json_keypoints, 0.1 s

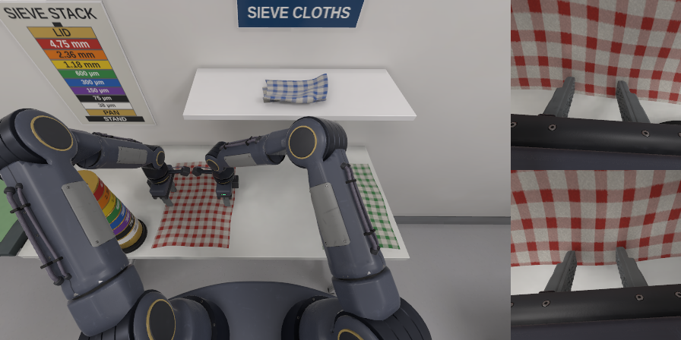R 485 102 25, 0 0 -100, 100 0 0, 49. L 485 310 26, 0 0 -100, -100 0 0, 52. Base. Head 0 52. Camera 49 2 748, 61 0 -79, 0 -100 0
{"right": {"points": [484.7, 102.3, 145.5, 450.1, 102.1, 25.5, 519.3, 102.1, 25.5]}, "left": {"points": [484.7, 310.2, 145.6, 449.2, 309.9, 25.5, 521.0, 309.8, 25.7]}, "base": [0.0, 0.0, 0.000], "head": [0.001, 0.909]}

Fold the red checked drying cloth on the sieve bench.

{"right": {"points": [484.6, 102.2, 137.6, 450.1, 101.9, 17.6, 519.3, 101.9, 17.6]}, "left": {"points": [484.5, 311.0, 137.5, 449.1, 310.7, 17.4, 520.9, 310.6, 17.7]}, "base": [0.0, 0.1, 0.000]}
